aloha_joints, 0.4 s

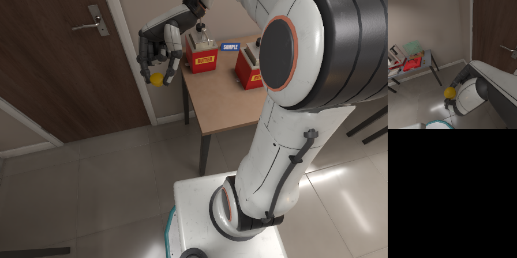R joints 1 5 103 9 112 -90, 415 178 1151, -65 23 -73, 45 88 -12, 19, tips 21 38 176, 22 93 178, 10 64 89, -15 61 79, -31 59 72. Torso joints 498. Base. Head -10 60. Camera 6 146 1548, 49 -9 -87, -17 -98 0
[0.017, 0.094, 1.799, 0.150, 1.961, -1.578, 0.14, 0.021, 0.038, 0.176, 0.022, 0.093, 0.178, 0.010, 0.064, 0.089, -0.015, 0.061, 0.079, -0.031, 0.059, 0.072, 0.498, 0.000, 0.000, 0.000, -0.175, 1.048]

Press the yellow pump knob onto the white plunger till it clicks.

[0.018, 0.094, 1.800, 0.151, 1.962, -1.579, 0.03, 0.023, 0.049, 0.174, 0.023, 0.081, 0.175, 0.009, 0.063, 0.089, -0.014, 0.060, 0.079, -0.031, 0.059, 0.072, 0.498, 0.048, -0.114, 0.001, -0.175, 1.048]
